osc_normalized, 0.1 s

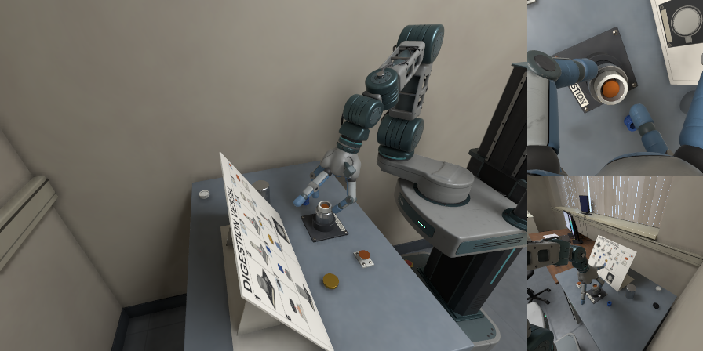R 465 52 100, 33 10 -94, 48 -87 8, 56, tips 0 -38 157, 124 0 139, 0 38 158, -124 0 138. Base. Camera 674 607 572, -5 -84 -54, -99 11 -7

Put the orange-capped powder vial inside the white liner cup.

[0.000, 0.000, -0.020, 0.000, 0.000, 0.000, 0.29, 0.000, 0.000, 0.000, 0.000, 0.000, 0.000, 0.000, 0.000, 0.000, 0.000, 0.000, 0.000, 0.000, 0.000, 0.000]
